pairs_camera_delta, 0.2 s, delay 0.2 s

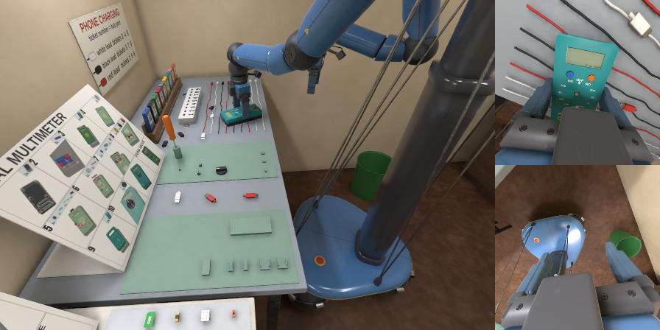R 273 -329 999, 4 76 65, 36 -62 70, 94. L -26 -226 1001, 4 76 65, -42 -58 70, 79. Base. Camera 509, -4 -76 -65

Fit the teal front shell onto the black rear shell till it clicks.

R: position x=-1 y=+0 z=+1 rotation rx=-0.1 ry=+0.1 rz=-0.1 | L: position x=+0 y=+1 z=-1 rotation rx=-0.2 ry=+0.3 rz=-0.4 grip=+12 | base forward=+0 left=+0 turn_left=+0.0
